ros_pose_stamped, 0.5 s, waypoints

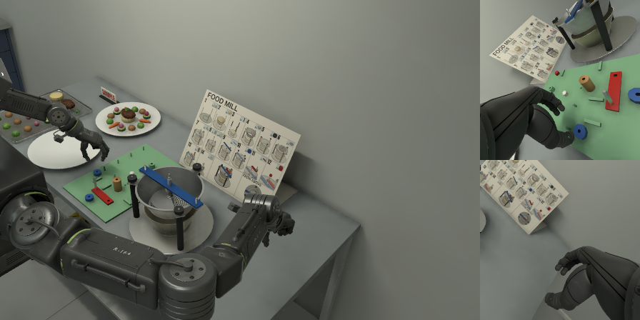R 534 -418 212, 0 0 -100, 100 9 0, 40, tips 13 13 104, 20 65 105, 5 66 105, -8 34 55, -18 33 50. L 495 325 89, 0 1 -100, -77 64 0, 37, tips 13 -15 104, 20 -64 105, 5 -64 105, -8 -34 56, -18 -33 50. Base. Camera -152 -850 1063, 62 50 -60, 66 -75 5
right_pose: {position: {x: 0.5337, y: -0.4176, z: 0.2123}, orientation: {x: -0.675, y: -0.738, z: -0.001, w: 0.001}}
right_gripper: {position: 0.0400}
right_thumb: {thumb_x: 0.0128, thumb_y: 0.0130, thumb_z: 0.1042}
right_index: {index_x: 0.0202, index_y: 0.0653, index_z: 0.1052}
right_middle: {middle_x: 0.0050, middle_y: 0.0660, middle_z: 0.1054}
right_ring: {ring_x: -0.0083, ring_y: 0.0340, ring_z: 0.0555}
right_little: {little_x: -0.0183, little_y: 0.0332, little_z: 0.0497}
left_pose: {position: {x: 0.4946, y: 0.3254, z: 0.0888}, orientation: {x: -0.425, y: 0.905, z: 0.003, w: 0.000}}
left_gripper: {position: 0.0367}
left_thumb: {thumb_x: 0.0127, thumb_y: -0.0150, thumb_z: 0.1044}
left_index: {index_x: 0.0197, index_y: -0.0643, index_z: 0.1050}
left_middle: {middle_x: 0.0054, middle_y: -0.0643, middle_z: 0.1052}
left_ring: {ring_x: -0.0084, ring_y: -0.0337, ring_z: 0.0556}
left_little: {little_x: -0.0180, little_y: -0.0327, little_z: 0.0503}
base: {forward: 0.0000, left: 0.0000, turn_left: 0.000}

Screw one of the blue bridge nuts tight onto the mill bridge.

right_pose: {position: {x: 0.5337, y: -0.4179, z: 0.2122}, orientation: {x: -0.675, y: -0.738, z: -0.001, w: 0.001}}
right_gripper: {position: 0.0403}
right_thumb: {thumb_x: 0.0129, thumb_y: 0.0128, thumb_z: 0.1042}
right_middle: {middle_x: 0.0049, middle_y: 0.0660, middle_z: 0.1054}
right_ring: {ring_x: -0.0083, ring_y: 0.0340, ring_z: 0.0556}
right_little: {little_x: -0.0182, little_y: 0.0332, little_z: 0.0498}
left_pose: {position: {x: 0.4949, y: 0.3282, z: 0.0222}, orientation: {x: -0.425, y: 0.905, z: -0.001, w: -0.001}}
left_gripper: {position: 0.0370}
left_thumb: {thumb_x: 0.0123, thumb_y: -0.0146, thumb_z: 0.1051}
left_index: {index_x: 0.0197, index_y: -0.0645, index_z: 0.1051}
left_middle: {middle_x: 0.0054, middle_y: -0.0645, middle_z: 0.1052}
left_ring: {ring_x: -0.0084, ring_y: -0.0337, ring_z: 0.0554}
left_little: {little_x: -0.0176, little_y: -0.0327, little_z: 0.0507}
base: {forward: -0.0001, left: -0.0001, turn_left: 0.000}
